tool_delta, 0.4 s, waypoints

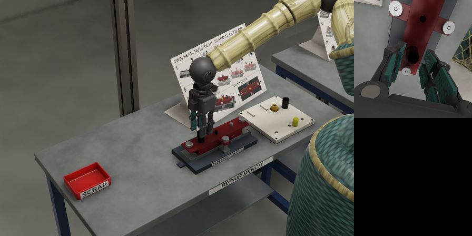R 84 1079 1371, 1 100 0, 60 0 -80, 38. Base. Camera 1211, 0 60 80, 100 0 0

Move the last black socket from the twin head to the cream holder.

R498498533501499500500 B500500500
